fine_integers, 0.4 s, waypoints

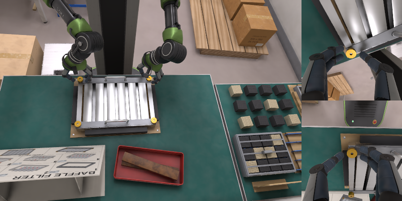R 268 -151 59, 0 1 -100, -12 99 1, 38, tips 0 -28 145, 12 27 146, -12 27 147. L 261 158 59, 0 1 -100, -49 -87 -1, 38, tips 0 28 146, 12 -27 147, -12 -27 146. Base. Camera 787 3 877, -44 16 -88, 9 99 14
26763,-15080,5920,1839,-31320,-164,3816,0,-2809,14521,1152,2695,14650,-1151,2740,14664,26125,15819,5927,-30272,7978,-9,3785,0,2795,14586,1152,-2674,14663,-1151,-2725,14642,0,0,0

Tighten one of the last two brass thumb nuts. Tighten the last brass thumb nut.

26748,-15098,5808,17180,-26298,-4,2879,0,-2409,14521,1151,2195,14650,-1151,2240,14664,26164,15769,5855,-30284,-8134,-15,2641,0,2195,14586,1152,-2174,14664,-1152,-2225,14642,-13,12,3
